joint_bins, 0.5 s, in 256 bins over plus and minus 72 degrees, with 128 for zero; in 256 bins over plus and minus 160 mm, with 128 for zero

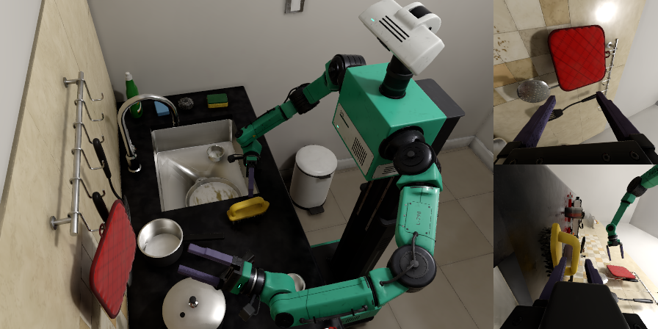R joints 10 34 -28 52 142 -80 143, 379 -132 915, 27 96 0, 0 0 100, 36. L joints 52 63 -67 73 -131 -38 110, 643 256 1238, 86 -41 31, -34 0 94, 80. Torso joints 931. Camera 642 665 2015, -19 -63 -75, -97 25 3

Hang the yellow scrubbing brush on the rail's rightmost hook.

128 121 125 136 125 141 130 114 128 128 128 128 128 128 128 255 128
